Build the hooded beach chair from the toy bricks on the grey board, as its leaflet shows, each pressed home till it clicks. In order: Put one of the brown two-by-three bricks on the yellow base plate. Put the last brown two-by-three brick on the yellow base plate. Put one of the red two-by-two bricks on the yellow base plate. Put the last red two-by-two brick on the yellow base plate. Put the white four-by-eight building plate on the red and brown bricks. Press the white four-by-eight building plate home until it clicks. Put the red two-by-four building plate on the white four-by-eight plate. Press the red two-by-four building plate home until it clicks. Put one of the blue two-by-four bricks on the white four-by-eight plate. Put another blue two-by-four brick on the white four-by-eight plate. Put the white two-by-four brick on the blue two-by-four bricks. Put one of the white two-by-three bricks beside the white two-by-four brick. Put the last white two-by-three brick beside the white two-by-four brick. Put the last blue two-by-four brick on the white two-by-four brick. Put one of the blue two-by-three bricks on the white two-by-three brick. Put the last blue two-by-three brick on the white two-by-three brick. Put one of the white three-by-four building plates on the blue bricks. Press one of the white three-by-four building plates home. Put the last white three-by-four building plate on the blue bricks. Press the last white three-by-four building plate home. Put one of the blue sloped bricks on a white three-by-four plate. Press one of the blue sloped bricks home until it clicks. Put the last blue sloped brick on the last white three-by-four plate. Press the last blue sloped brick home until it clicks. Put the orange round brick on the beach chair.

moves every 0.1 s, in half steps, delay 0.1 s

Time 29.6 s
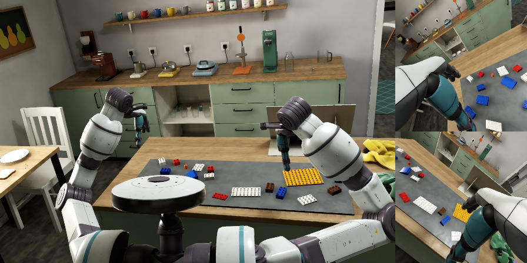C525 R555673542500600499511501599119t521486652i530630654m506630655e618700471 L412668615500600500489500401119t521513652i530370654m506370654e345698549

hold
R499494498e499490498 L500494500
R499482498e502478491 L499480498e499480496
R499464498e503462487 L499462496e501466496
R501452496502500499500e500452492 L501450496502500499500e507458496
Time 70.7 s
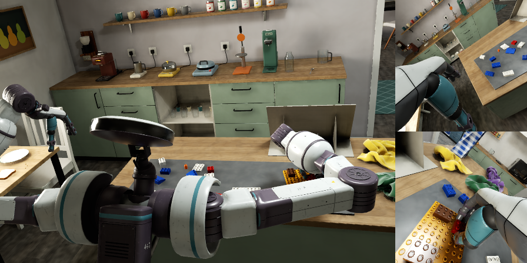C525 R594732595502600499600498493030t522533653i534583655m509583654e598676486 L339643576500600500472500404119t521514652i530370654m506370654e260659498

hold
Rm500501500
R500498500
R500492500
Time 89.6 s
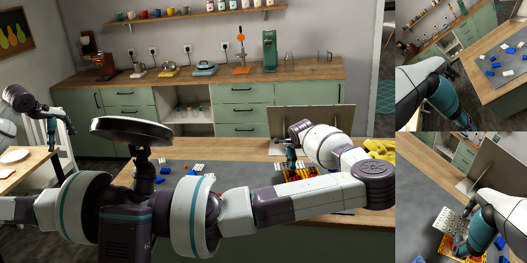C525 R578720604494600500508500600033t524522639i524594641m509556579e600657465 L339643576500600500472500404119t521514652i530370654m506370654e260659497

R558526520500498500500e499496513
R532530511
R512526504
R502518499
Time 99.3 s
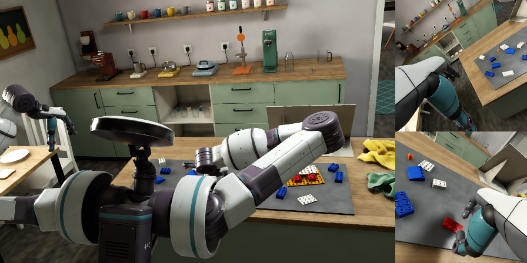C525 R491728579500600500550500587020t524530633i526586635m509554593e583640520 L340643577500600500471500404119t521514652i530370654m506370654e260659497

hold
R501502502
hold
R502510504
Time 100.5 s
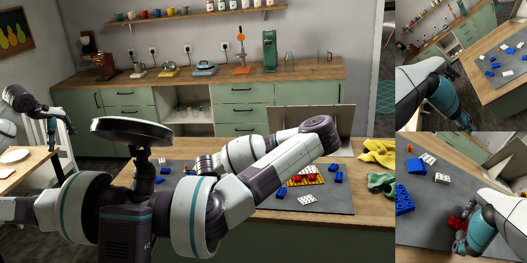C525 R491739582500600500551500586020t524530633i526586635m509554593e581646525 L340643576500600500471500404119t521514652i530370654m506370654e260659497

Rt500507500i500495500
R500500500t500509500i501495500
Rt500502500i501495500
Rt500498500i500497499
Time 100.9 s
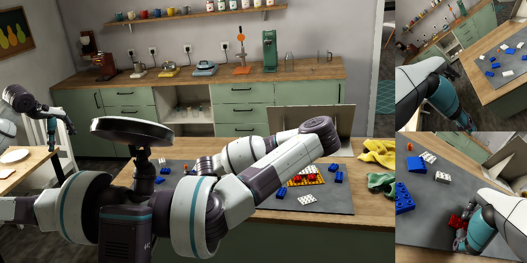C525 R491740582500600500551500586013t524535633i526582635m509554593e581647525 L339643577500600500471500404119t521514652i530370654m506370654e260659497

Rt501506497i502490496m500500497
Rt502514494i503485493m500499496
Rt502517493i503484492m500500496
Rt502520492i503481491m500500496
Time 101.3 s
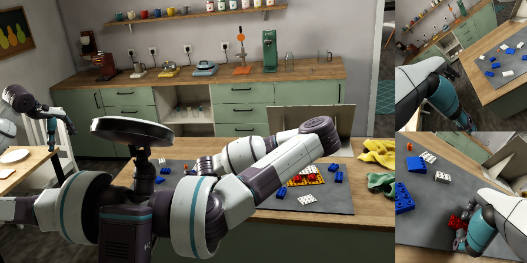C525 R491740582500600500551500586013t525534633i527580635m509554590e581646525 L340643576500600500471500404119t521514652i530370654m506370654e260659497

R500500500t502519492m500500496
R500490506i503482492m500500496
R500478515t501518492i502483492m500500496
R505460528t502517492i502484492m500500496
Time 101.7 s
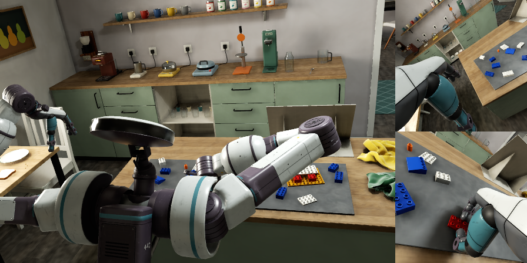C525 R491739582500600500551500586012t525534634i527579636m509554585e581646525 L340643576500600500471500404119t521514652i530370654m506370654e260659497

R516444539500498500500t502516493i502485493m500500496
R539436536502496499500t502515493i502486493e521464450
R571440521500492500500m500501498
R598454501501488502500m500502498
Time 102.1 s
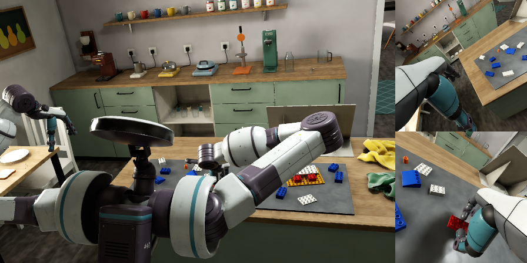C525 R497726590500600500549500587012t524534634i527580636m509554580e586639514 L339643577500600500471500404119t521514652i530370654m506370654e260659497

R612472484501486502500i501487494
R619486486503484501500t502514494e551534354
R620494503502482499500
R620494520500480500500
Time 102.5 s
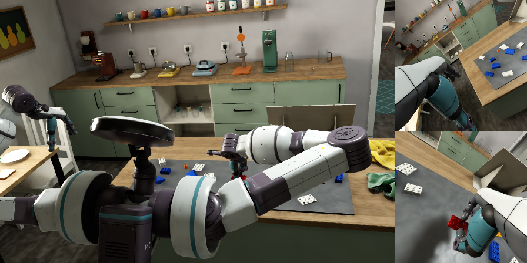C525 R522721589499600500538500592014t525534634i526580636m509556578e597646483 L340643576500600500471500404119t521514652i530370654m506370654e260659497

R623496525501482502500e519554408
R625496527503482501500
R626498524502482499500
R625496525502482499500
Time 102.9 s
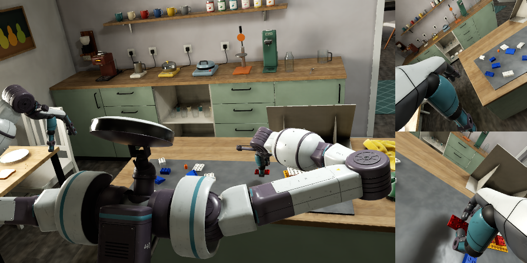C525 R545720594499600500526500597014t525534634i526580636m509556578e600654469 L339643577500600500471500404119t521514652i530370654m506370654e260659497

R623498525501482502500
R618500525501484502500e501506480
R610506522502486499500
R592516519502488499500
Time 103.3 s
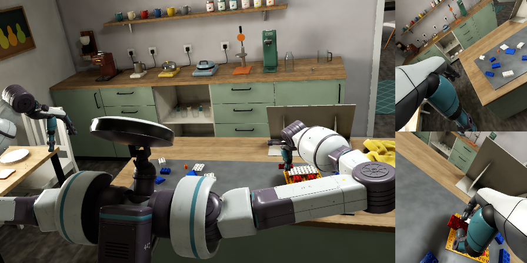C525 R574719600497600500511500599014t525534634i526580636m509556578e601658462 L339643577500600500471500404119t521514652i530370654m506370654e260659497

R571532514500492500500
R545534510501496497500
R519532505501498497500
R504524500
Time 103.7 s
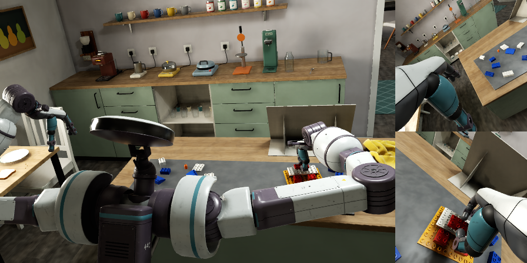C525 R587725603497600500506500600014t525534634i526580636m509556578e601659463 L340643577500600500471500404119t521514652i530370654m506370654e260659497

hold
hold
hold
R502504504498498501500
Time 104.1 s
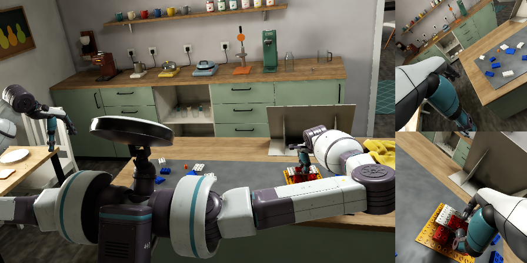C525 R588728603498600500505500600014t525534634i526580636m509556578e601660463 L339643576500600500471500404119t521514652i530370654m506370654e260659497

R504506505
R503508503498498501500
R503508501498500501500
R500508500
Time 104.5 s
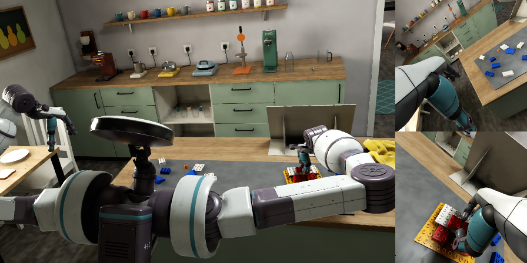C525 R588729603497600499504501600014t525534634i526580636m509556578e601660465 L340643577500600500471500404119t521514652i530370654m506370654e260659497

R500508500
R500508500
R500508500
R500506500
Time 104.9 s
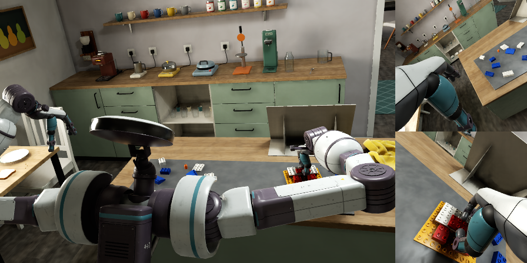C525 R589731603497600499504501600014t525534634i526580636m509556578e601660465 L339643576500600500471500404119t521514652i530370654m506370654e260659497

hold
Rt500514493
hold
R500500500
hold
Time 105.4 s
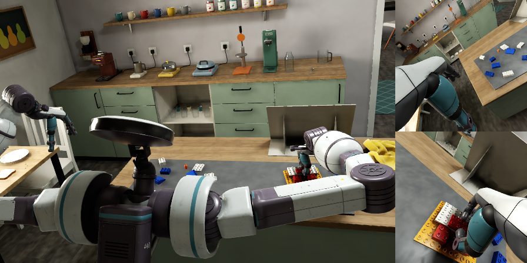C525 R588731603497600499505501600014t525534634i526580636m509556578e601660465 L339643576500600500471500404119t521514652i530370654m506370654e260659497

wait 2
Rt500512495i502489495
Rt500505498i501495498
Rt500499500i500501500
hold
Rt500499500
Rt500498500i500502500
Rt500497500i499503500
Rt500495500i499506500m500499503
Rt499498500m500500507
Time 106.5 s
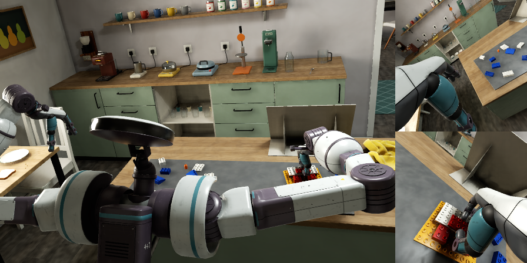C525 R588731603497600499504502600017t525531634i526582636m509556578e601660465 L339643576500600500471500404119t521514652i530370654m506370654e260659497

Rm500500507
Ri500501499m500500507
Ri500500499m500499506
R500496500m500499506
